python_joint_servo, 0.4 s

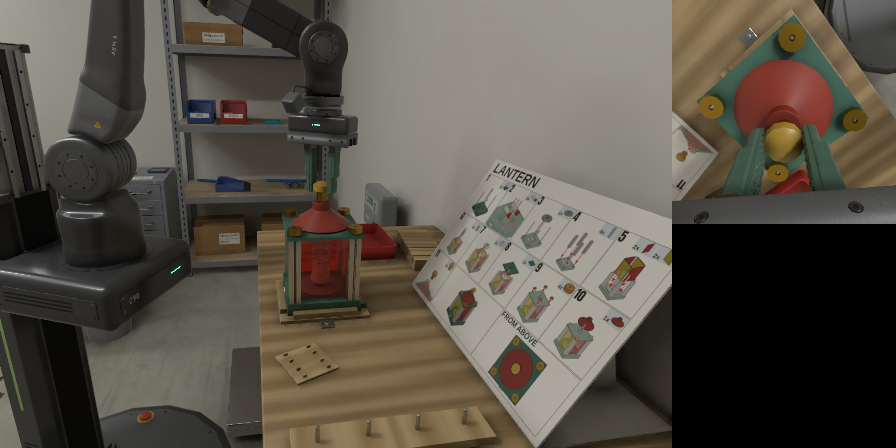R joints -15 24 93 0 64 115, 491 48 226, 0 0 -100, -98 18 0, 29. Torso joints 479. Base. Camera 688 -660 406, -22 92 -32, 97 24 3
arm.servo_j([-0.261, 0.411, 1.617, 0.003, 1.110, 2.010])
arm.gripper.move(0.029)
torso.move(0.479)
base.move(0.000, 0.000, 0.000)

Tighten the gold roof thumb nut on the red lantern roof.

arm.servo_j([-0.261, 0.411, 1.616, -0.001, 1.111, 2.875])
arm.gripper.move(0.044)
